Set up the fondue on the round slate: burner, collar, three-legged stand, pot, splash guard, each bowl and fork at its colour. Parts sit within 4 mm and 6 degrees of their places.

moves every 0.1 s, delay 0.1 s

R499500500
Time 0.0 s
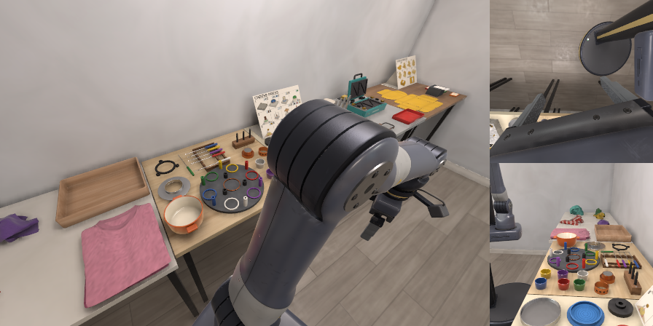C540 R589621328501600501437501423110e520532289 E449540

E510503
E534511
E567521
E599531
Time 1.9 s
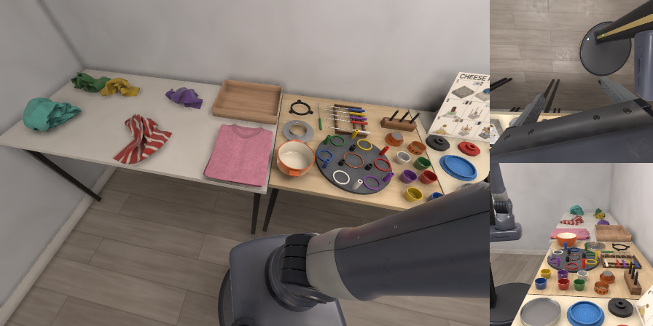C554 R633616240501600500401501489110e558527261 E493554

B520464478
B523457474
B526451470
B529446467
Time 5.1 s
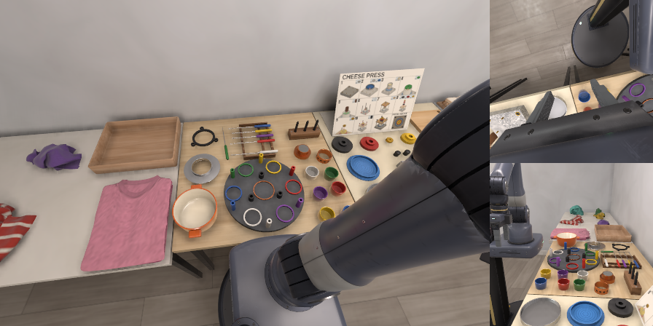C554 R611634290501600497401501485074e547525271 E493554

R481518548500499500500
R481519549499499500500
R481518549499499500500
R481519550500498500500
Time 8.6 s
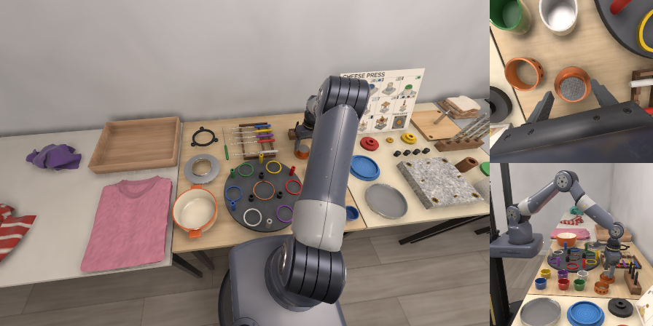C554 R572680401503600492403501476074e554569342 E493554

R500507499
R500507499
R500505499
R500503498
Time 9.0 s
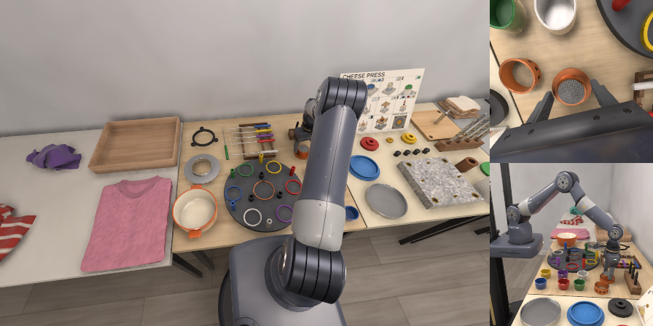C554 R571683401503600492403501476074e554571343 E493554

hold
hold
R500499499500500500471
hold
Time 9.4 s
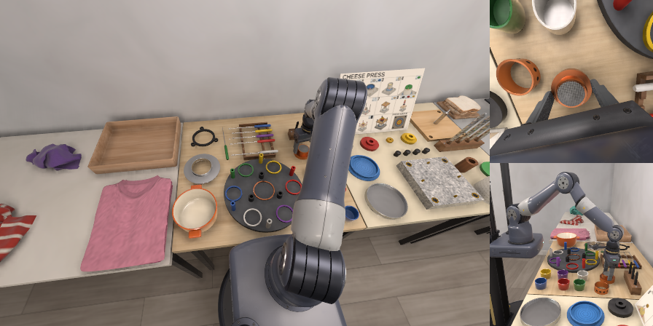C554 R572684401503600492403501476071e554571343 E493554

hold
hold
hold
hold
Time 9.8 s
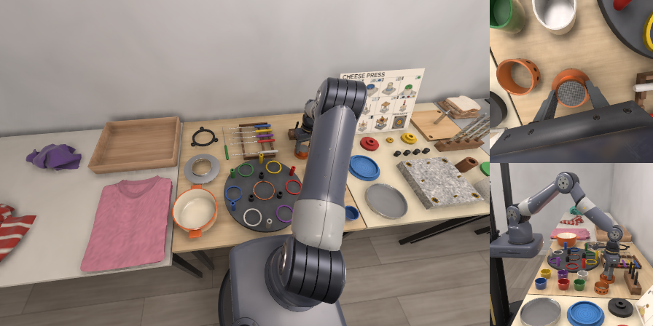C554 R571684401503600492403501476056e554571343 E493554

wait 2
R492492494
R482485487
R470480479
R460480473
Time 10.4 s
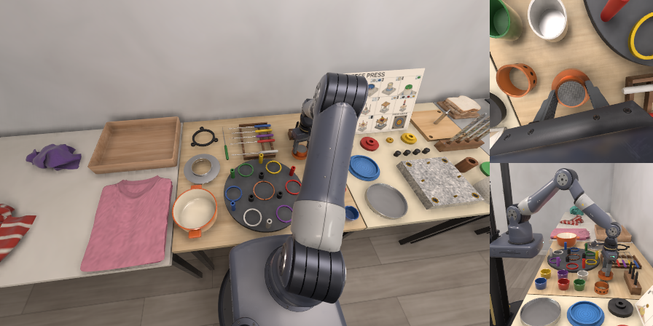C555 R564679395503600492403501476056e549564339 E493554

R456481471
R457482470500500501500
R458483466501499501500
R460485463
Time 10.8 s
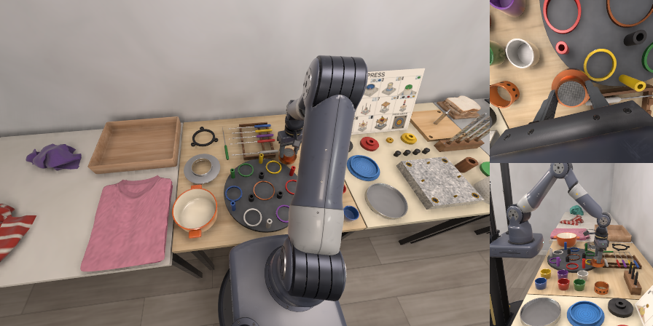C554 R545672383502600493403501475056e539551330 E493554

R464486459
R469488455500500501500
R474491453
R475496451
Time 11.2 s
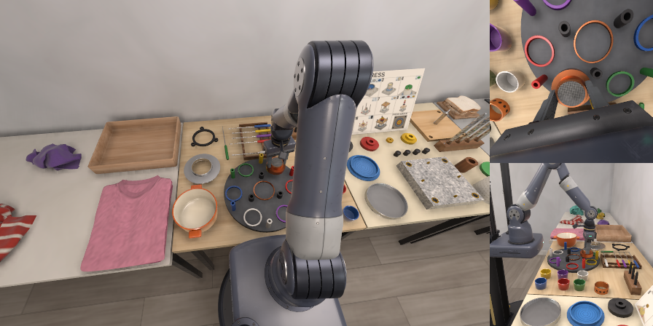C554 R531667364502600494403500475056e532541318 E493554

R478507455
R480516461499501500500
R485520474
R491519486498501499500
